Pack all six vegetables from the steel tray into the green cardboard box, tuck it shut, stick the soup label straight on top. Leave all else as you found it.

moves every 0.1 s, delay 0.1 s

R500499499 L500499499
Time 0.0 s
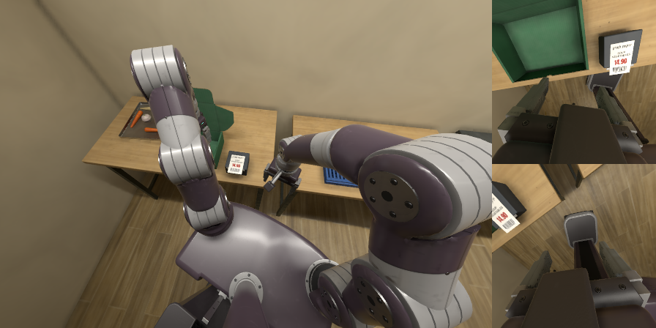C560 R530643311500600500587500450094e545537264 L445648372500600500586500450094e460543323

R501496499 L501496499
R501489499e500491499 L501489499e500491499
R501482498e500483500 L501481498e500482499
R500478498e499478501 L500477498e499478500
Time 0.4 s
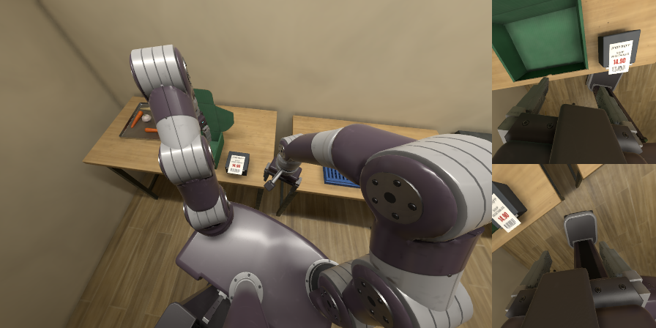C560 R530642311500600500587500450094e545537263 L445647372500600500586500450094e460544322

R500480498e499479502 L500479498e499479501
R500486499e499484502 L500485499e499485502
hold
hold
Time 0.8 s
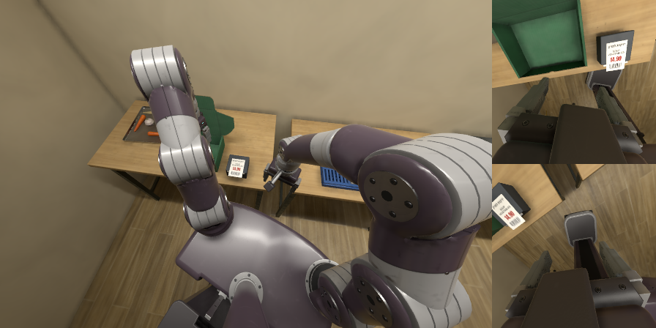C560 R530643311500600500587500450094e545537264 L445647372500600500586500450094e460543323

hold
hold
hold
R508500495500499500500 L503499496501499500500
R518501491499497500493 L506499495501498500500
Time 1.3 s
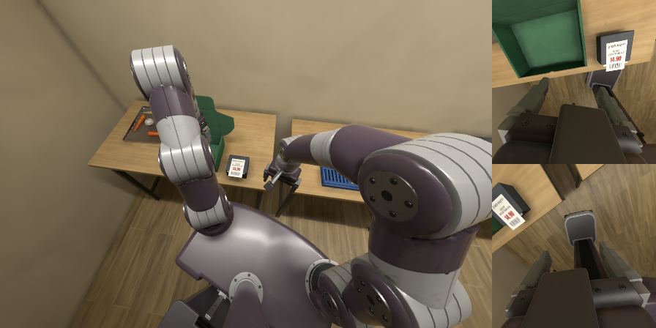C560 R530643311500600500587500450094e545537264 L445648372500600500586500450094e460543323

R532502484499495500500 L508499494500498500500
R543504479499493500495 L508499493500498500500
R549505476499492500500 L509498492500497500500
R551505475500492500495 L511499491500496500500
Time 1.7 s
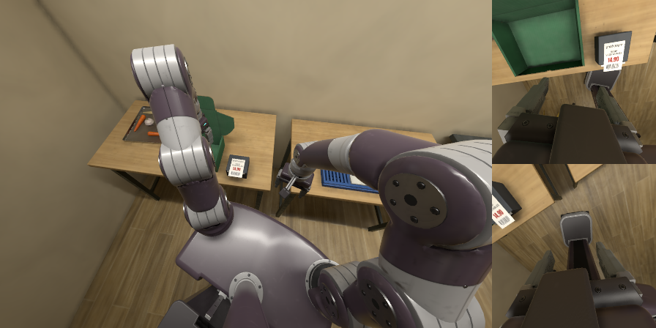C560 R542645306500600499590500456082e550535261 L447648370500600500588500452094e462542321

R551505476503492499500 L514499488500496500500
R551505477505492498495 L516499486500495500500
R551506476506491496500 L518499485500494500500
R552506477507490495495 L519499485500494500500
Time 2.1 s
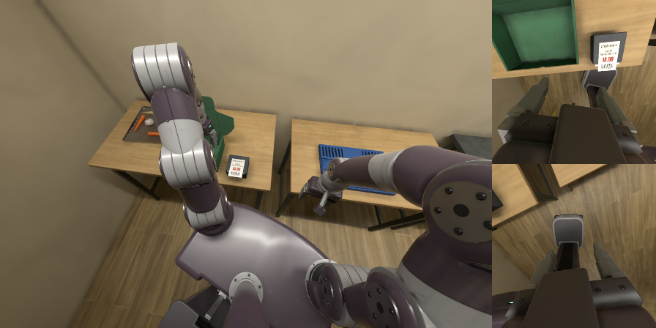C560 R563647296499600503594502467072e558533254 L453648366500600500591500458094e464540318

R553505477508490492500 L519500485500494500500
R554505478509490489495 L519500484500494499500
R554505478508490487500 L519499484500494499500
R555504478506491485495 L520499484500493500500
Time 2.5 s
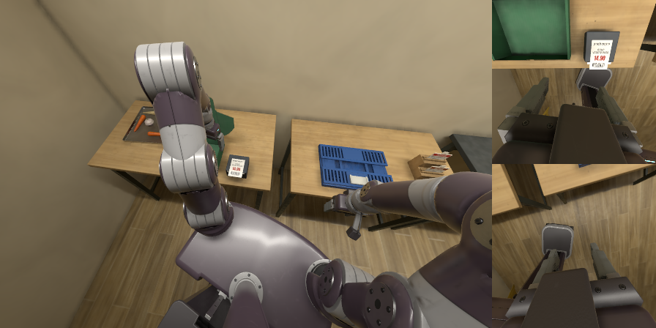C560 R585650287507599515598496481062e563533248 L460648360500600500594500466094e468538314

R557504477504491483500 L520500484500493500500
R558504475502491481494e521506497 L519500485500494500500
R559504472500492481500 L519500485499494499500
R561503471498494481495 L518500486499494499500
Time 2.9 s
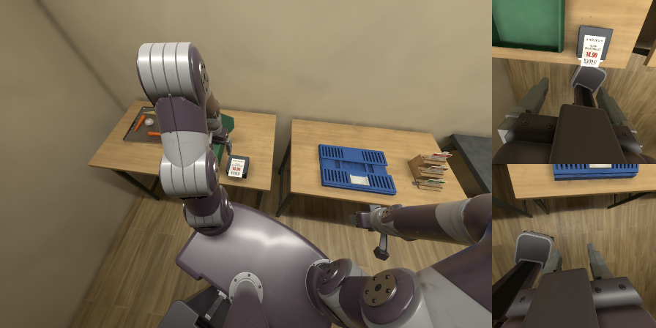C560 R606652279526594524597475493051e571535247 L469648354499600501597501476094e471536310

R558504472496495482500 L518499486500494500500
R556503474495496482495 L517499486500494500500
R555503474494497483500 L515500488500495499500
R554503475493497485496 L512500490500496499500
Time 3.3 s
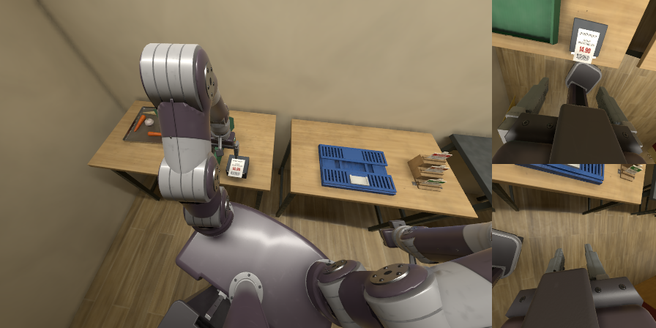C560 R630654268546586523588452503041e582540245 L476648348499600500599501485094e474535306

R553504475492497486500 L509500492
R550503477492498487500 L507500493500498500500
R538502482494499491500 L506500495500498500500
R525501488496500494500 L505499496500498500500
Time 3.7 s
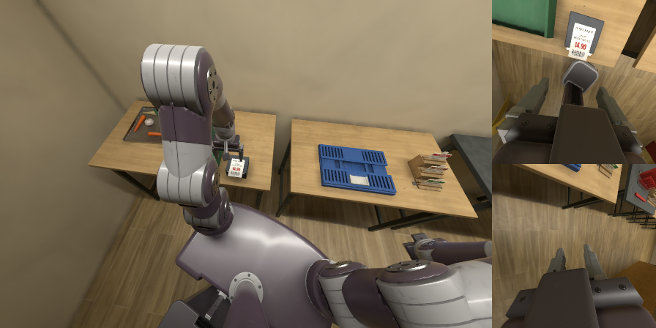C560 R650656259560578518578438511037e594546242 L480648345500600501599500489094e476534304

R512500494497500496500 L502499497
R504499498499500498497
hold
hold
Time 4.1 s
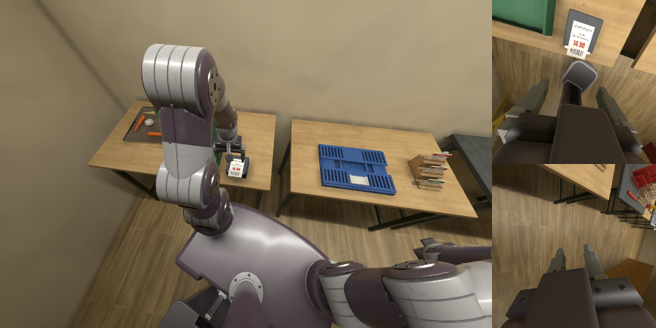C560 R659657255565575514573433515035e597549242 L482648344499600501600501491094e476534303

R499499499
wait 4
R499499500
R499498500
L499499499
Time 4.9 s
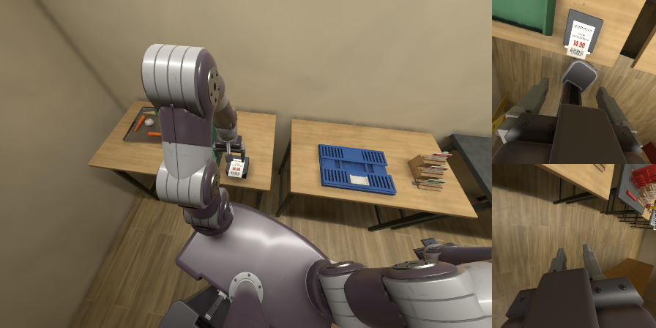C560 R659657255565574514573433515034e597549242 L482648344499600501600501491094e476534303

hold
hold
hold
B500501500
B500506500
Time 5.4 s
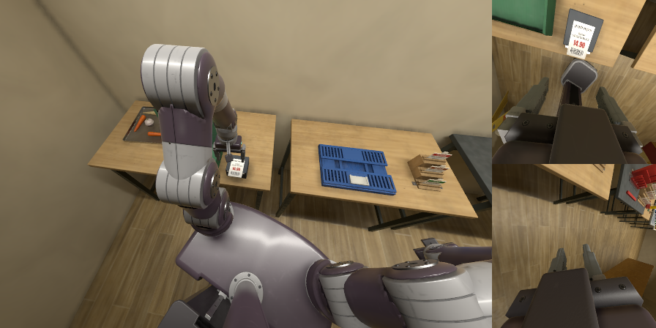C560 R659656255565574514573433515034e597549242 L482648344499600501600501491094e476534303

B500512500
B500519500
B499526500
R496498501 B499533499
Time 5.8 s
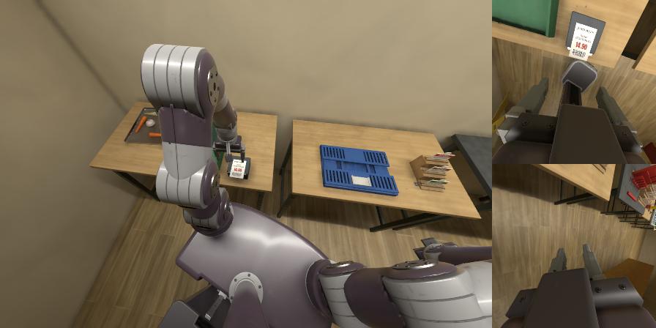C559 R659657255565575514573433515034e596548242 L481648344499600501600501491094e475534304

B499538499
B499543500
B499549500
B499554499
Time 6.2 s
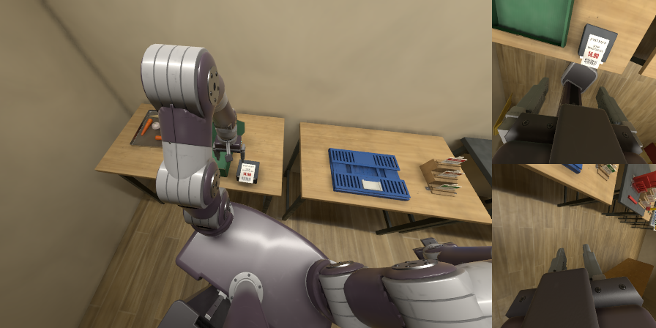C559 R659656255565574514573433515034e594548243 L482648344499600501600501491094e474534305

B499558499
B499562499
B499566499
B499569499
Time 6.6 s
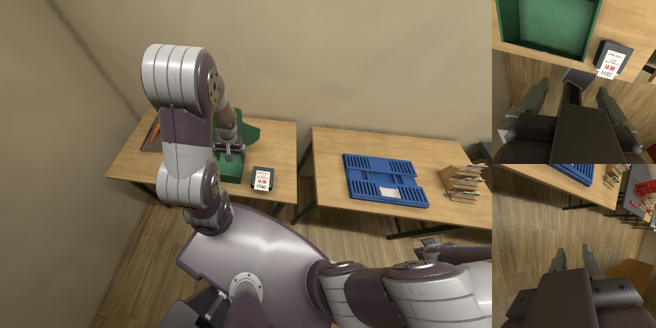C559 R659656255565574514573433515034e597548242 L482648344499600501600501491094e476534304

L498500500 B498571500
B498573500
B499575499
B499576499
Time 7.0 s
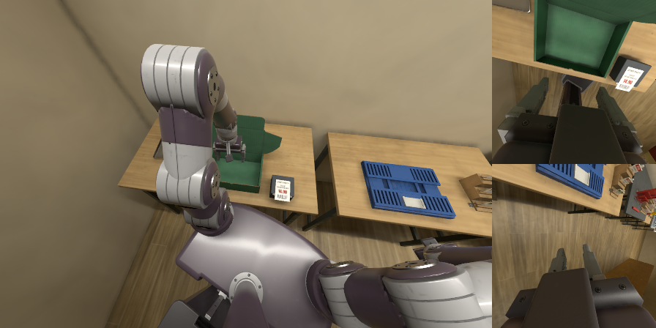C560 R659656255565574514573433515034e593549243 L482648344499600501600501491094e472534305

B498575499
B498574499
B499573499
B499572499
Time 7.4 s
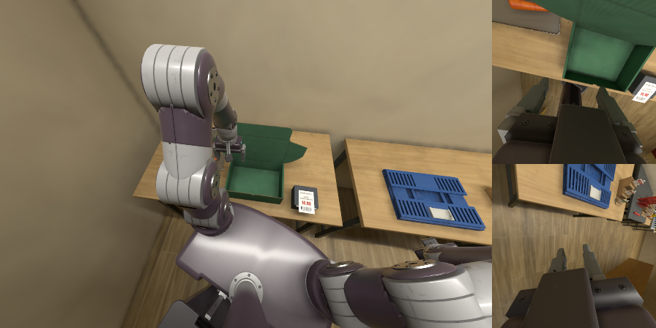C560 R659656255565574514573433515034e597549241 L482648344499600500600501491094e476534303

B499569499
B498566500
B498563500
B499560499
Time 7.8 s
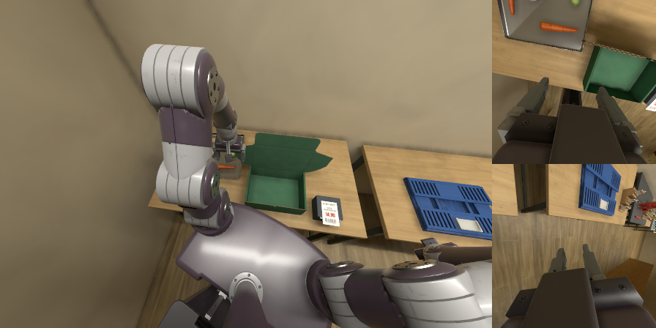C560 R659656255565574514573433515034e594549243 L482648344500600500600500491094e473534305

B499555499
B499549500
B499544500
L502499498500500500500 B500539499
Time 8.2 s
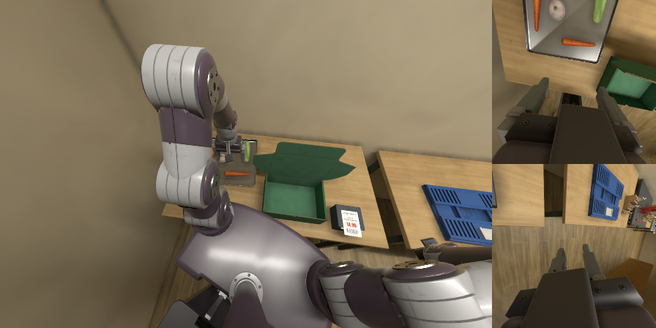C560 R659656255565574514573433515034e598549241 L482648344500600500600500491094e477534303

B500533499
B499527500
B499520500
B500514500
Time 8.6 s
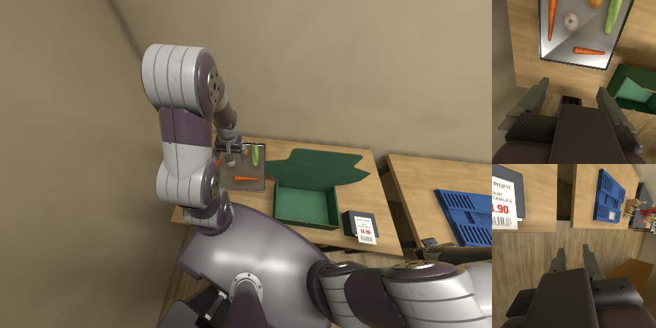C560 R659656255565574514573433515034e597549242 L482648344500600500600500491094e476534304

hold
hold
hold
hold
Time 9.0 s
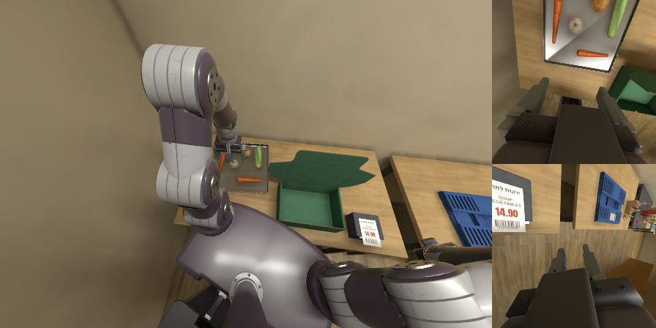C560 R659656255565574514573433515034e598549241 L482648344500600500600500491094e477534303

hold
hold
hold
hold
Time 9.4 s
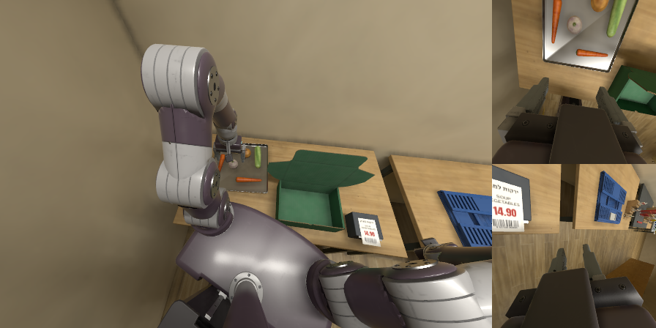C559 R659656255565574514573433515034e597549242 L482648344500600500600500491094e476534304

hold
L504505504
L509512511500499500491
L517524522
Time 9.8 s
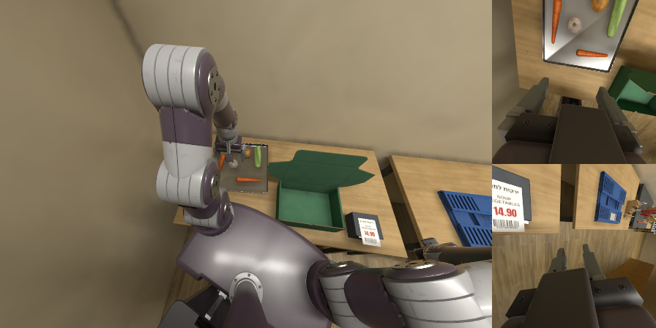C559 R659656255565574514573433515034e597549242 L483649344500600500600500491094e476534305

L524533532500499499493
L529539537500499499500
L531540538500498499493
L531540538
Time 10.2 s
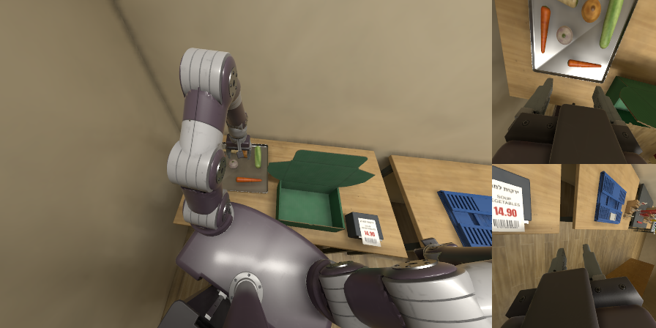C560 R659656255565574514573433515034e597549241 L492662356500600499600500493079e484544322

L531540538501498500493
L531541538
L531541538502499499494
L530540537502498499500
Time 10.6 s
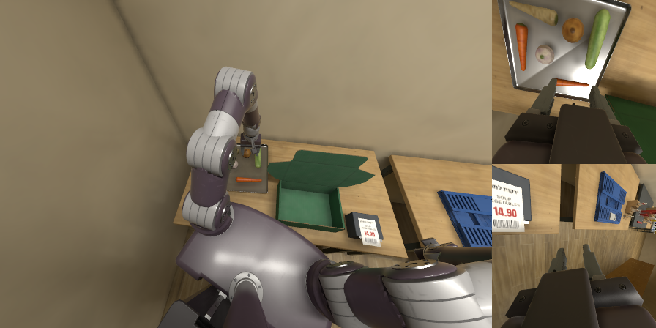C560 R659656255565574514573433515034e597549241 L505679372499600498600501495065e494562338

L528536534502498499497
L520527526
L513517517
L506507508501500499500
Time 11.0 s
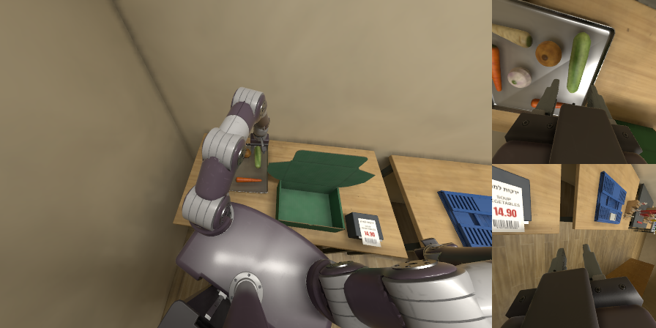C560 R659656255565574514573433515034e597548241 L516695385499600499600501497056e501581347

L502502502
hold
L499499500
hold
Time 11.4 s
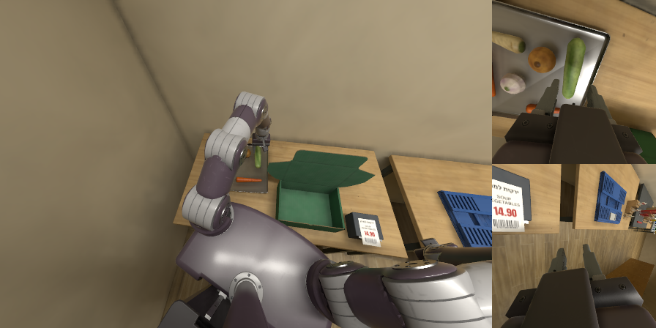C560 R659656255565574514573433515034e597548241 L518697388500600500600500497056e502584348

hold
L499509500
L499519499
L499525499
L499526500
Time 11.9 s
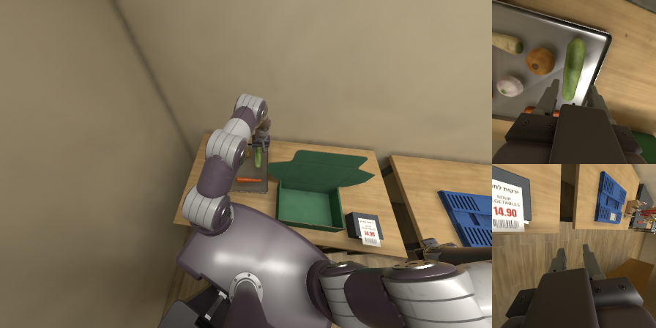C560 R659656255565574514573433515034e597548241 L518700388500600500600500497056e502588349

L499525500
L500522500
L500519499
L499516499
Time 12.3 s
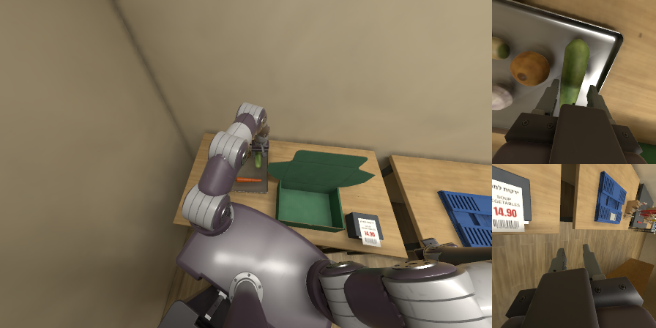C560 R659656255565574514573433515034e597548241 L518711388500600500600500497056e503597350

L499509500
hold
hold
L499499499500500500479
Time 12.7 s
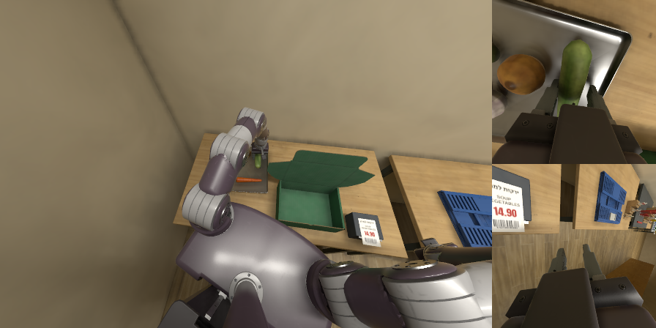C560 R659656255565574514573433515034e597548241 L518716388500600500600500497056e503602351

hold
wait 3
L499499499500500500496
hold
hold
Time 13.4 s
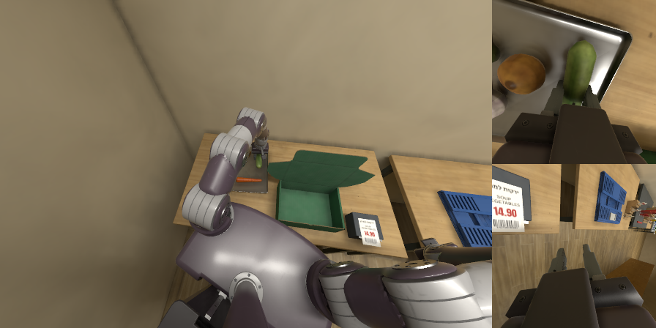C560 R659656255565574514573433515034e597548241 L518716388500600500600500497038e503602351

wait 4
L500488499500500500492
L499475498
L496456496
L490444489
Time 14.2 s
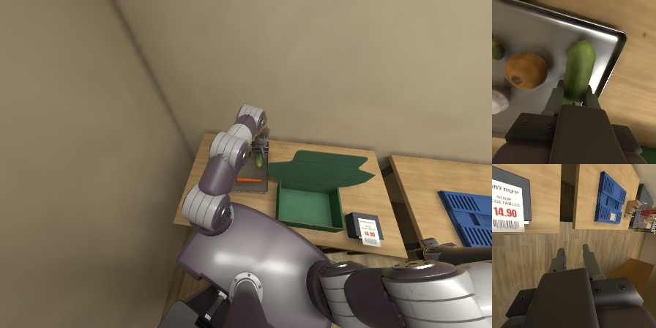C560 R659656255565574514573433515034e597548241 L518712387500600500600500497037e503597350

L478449474
L466464458499501500500
L461478447
L463487441499501500500
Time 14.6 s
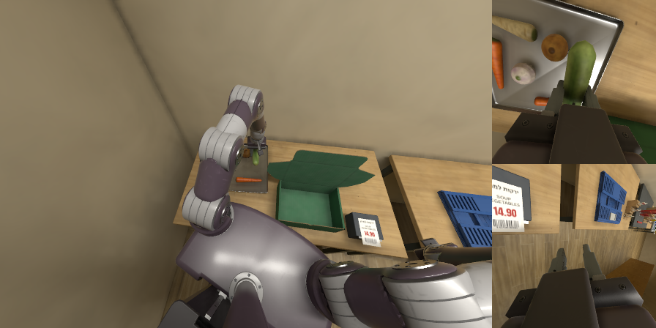C560 R659656255565574514573433515034e597548241 L510693378500600501600500497037e497575344

L473492434497502501500
L483495429494502503500
L495497426490502505500
L505498426489501506500
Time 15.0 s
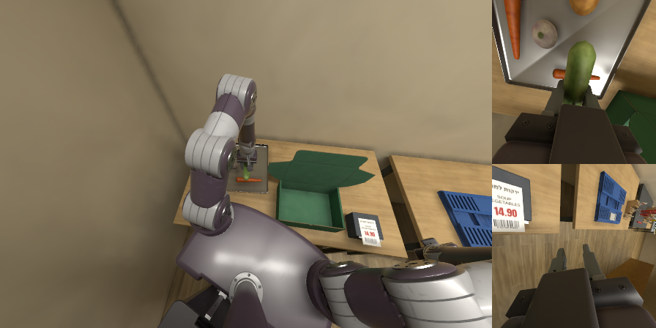C560 R659656255565574514573433515034e597549241 L499689355500600499600500495037e494564336

L517499430491501508500
L528499436494502508500
L544499451500502504500
L557499465505502499500
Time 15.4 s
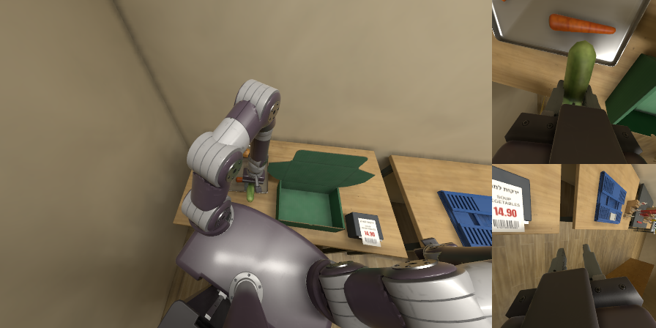C560 R659656255565574514573433515034e597549241 L506688323488598486599511492037e508562324

L566499479507502494500
L570499488507502491500
L572498492506501490500
L573498492504501491500
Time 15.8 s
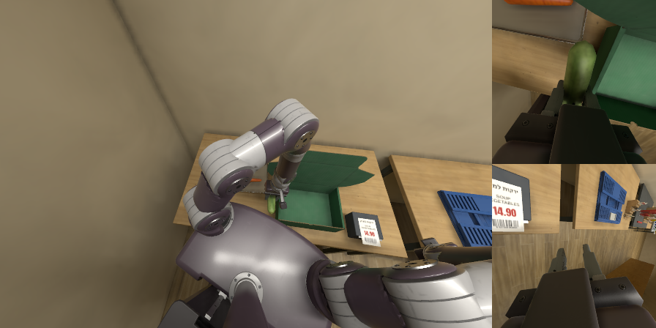C559 R659656255565574514573433515034e596549242 L532688313492600496599508490037e523563308

L572498491502502494500
L572498490
L573498490499501493500
L573498490498501488500
